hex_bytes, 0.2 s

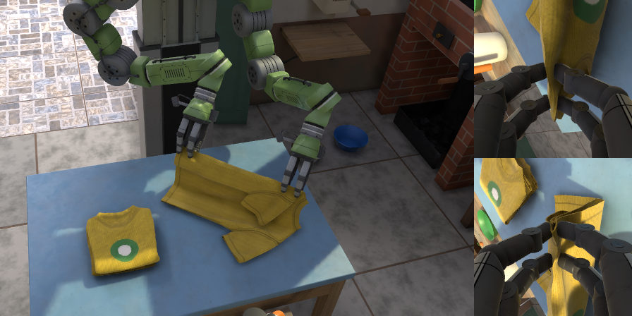R -63 962 1039, -27 75 -61, 30 66 69, 0, tips 17 -6 147, 18 10 146, -18 10 147, -18 -6 148. L 228 963 913, -26 75 -61, 30 66 69, 0, tips 19 5 147, 18 -11 147, -18 -7 148, -18 10 147. Base. Camera 1096, 6 68 73, 100 -8 0

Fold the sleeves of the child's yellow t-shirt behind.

8058C08048177FE802FFF8008008008008008008008008008008008008088C38088147FD801FFF800800800800800800800800800800800800800800800
